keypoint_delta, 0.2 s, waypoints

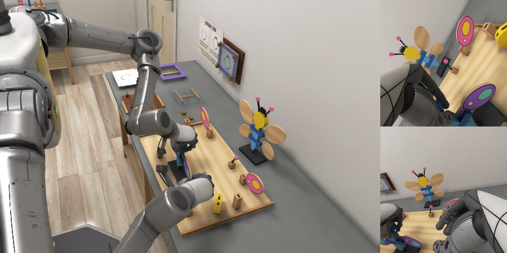R 30 661 602, -23 64 73, 95 0 30, 18, tips 16 33 135, 26 68 136, 6 67 135, -11 43 71. L 9 743 832, -8 92 37, -97 2 -26, 0, tips 17 -39 132, 19 -59 133, 8 -49 67, -11 -46 61. Base. Camera 901, 3 60 80, 100 -4 0

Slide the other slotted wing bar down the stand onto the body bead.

R500500500496500499504500501t500500500i500500499m500500500r500500500 L500505500500500500500500500t500499500i500500500m500500499r500501500 B500500500
